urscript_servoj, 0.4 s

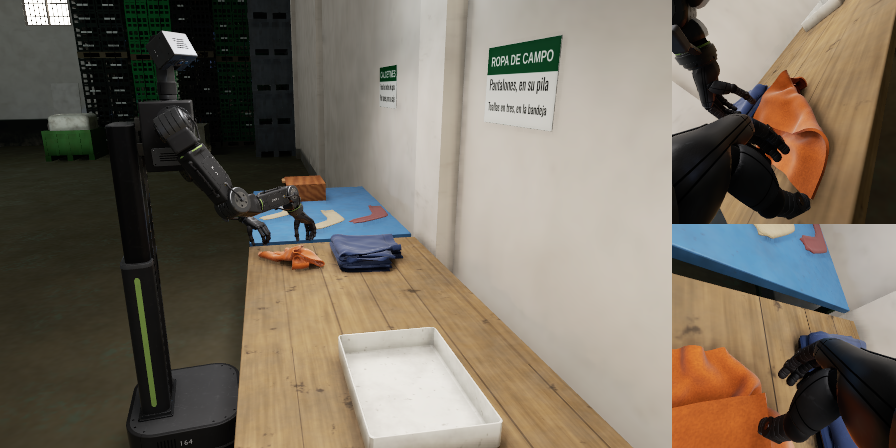R joints 29 4 -48 73 12 -65 9, 515 7 884, -7 -22 -97, 81 55 -18, 45, tips 12 10 105, 17 68 105, 4 69 105, -10 69 102, -23 71 92. L joints 1 45 -55 106 7 -22 24, 345 107 848, 15 -14 -98, -70 69 -21, 46, tips 12 -10 105, 18 -69 105, 4 -68 106, -11 -69 102, -24 -71 92. Torso joints 901. Base. Camera 171 -1806 1470, 25 93 -28, 96 -26 -1
servoj([0.4997, 0.0761, -0.8444, 1.2797, 0.2021, -1.1383, 0.1557]) # right
rq_move(112) # right
set_thumb([0.012, 0.010, 0.105]) # right
set_index([0.017, 0.068, 0.105]) # right
set_middle([0.004, 0.069, 0.105]) # right
set_ring([-0.010, 0.069, 0.102]) # right
set_little([-0.023, 0.071, 0.092]) # right
servoj([0.0225, 0.7885, -0.9662, 1.8520, 0.1263, -0.3817, 0.4211]) # left
rq_move(111) # left
set_thumb([0.012, -0.010, 0.105]) # left
set_index([0.018, -0.069, 0.105]) # left
set_middle([0.004, -0.068, 0.106]) # left
set_ring([-0.011, -0.069, 0.102]) # left
set_little([-0.024, -0.071, 0.092]) # left
set_torso([0.901])
set_base([0.000, 0.000, 0.0000])

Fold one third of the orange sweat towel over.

servoj([0.5141, 0.0506, -0.8591, 1.2117, 0.1789, -1.1280, 0.1539]) # right
rq_move(111) # right
set_little([-0.023, 0.070, 0.092]) # right
servoj([0.0237, 0.7663, -0.9723, 1.8005, 0.1225, -0.3490, 0.4139]) # left
set_thumb([0.013, -0.010, 0.105]) # left
set_index([0.018, -0.068, 0.105]) # left
